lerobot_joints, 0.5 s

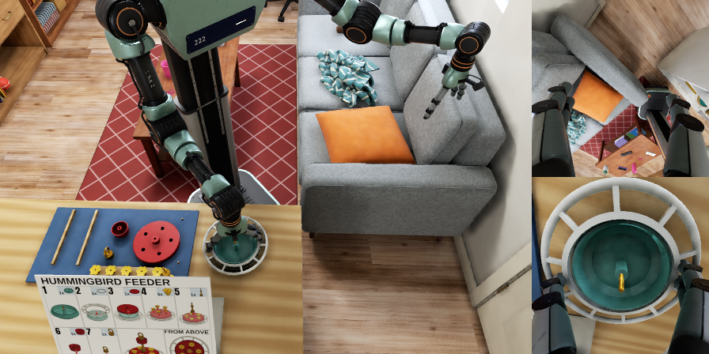R joints 10 1 81 0 -90 -67, 483 -259 45, 0 -1 -100, 39 92 -1, 126, tips 0 -82 141, 12 82 142, -12 82 142. L joints 45 31 57 22 -105 74, 600 490 271, 0 0 -100, 0 -100 0, 126, tips 0 75 145, 12 -74 147, -12 -74 147. Torso joints 932. Base. Camera 981 -487 1111, -48 35 -80, 61 79 -3
{"right_j1.pos": 9.6, "right_j2.pos": 1.3, "right_j3.pos": 80.9, "right_j4.pos": 0.1, "right_j5.pos": -89.8, "right_j6.pos": -67.3, "right_grip.pos": 100, "right_thumb_x.pos": 0.0, "right_thumb_y.pos": -82.3, "right_thumb_z.pos": 141.1, "right_index_x.pos": 11.5, "right_index_y.pos": 81.7, "right_index_z.pos": 142.1, "right_middle_x.pos": -11.5, "right_middle_y.pos": 81.6, "right_middle_z.pos": 142.1, "left_j1.pos": 45.2, "left_j2.pos": 30.5, "left_j3.pos": 56.9, "left_j4.pos": 22.3, "left_j5.pos": -104.7, "left_j6.pos": 73.6, "left_grip.pos": 100, "left_thumb_x.pos": 0.0, "left_thumb_y.pos": 75.1, "left_thumb_z.pos": 145.5, "left_index_x.pos": 11.5, "left_index_y.pos": -74.1, "left_index_z.pos": 146.5, "left_middle_x.pos": -11.5, "left_middle_y.pos": -74.1, "left_middle_z.pos": 146.5, "t1.pos": 932.3, "forward.pos": 0.0, "left.pos": 0.0, "turn_left.pos": 0.0}

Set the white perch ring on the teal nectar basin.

{"right_j1.pos": 9.9, "right_j2.pos": 1.1, "right_j3.pos": 78.1, "right_j4.pos": -0.1, "right_j5.pos": -87.2, "right_j6.pos": -67.3, "right_grip.pos": 100, "right_thumb_x.pos": 0.0, "right_thumb_y.pos": -69.8, "right_thumb_z.pos": 146.4, "right_index_x.pos": 11.5, "right_index_y.pos": 71.8, "right_index_z.pos": 146.4, "right_middle_x.pos": -11.5, "right_middle_y.pos": 71.9, "right_middle_z.pos": 146.4, "left_j1.pos": 45.2, "left_j2.pos": 30.5, "left_j3.pos": 56.9, "left_j4.pos": 22.3, "left_j5.pos": -104.6, "left_j6.pos": 73.6, "left_grip.pos": 100, "left_thumb_x.pos": 0.0, "left_thumb_y.pos": 75.1, "left_thumb_z.pos": 145.4, "left_index_x.pos": 11.5, "left_index_y.pos": -74.1, "left_index_z.pos": 146.5, "left_middle_x.pos": -11.5, "left_middle_y.pos": -74.1, "left_middle_z.pos": 146.5, "t1.pos": 932.3, "forward.pos": -0.1, "left.pos": 0.1, "turn_left.pos": 0.0}
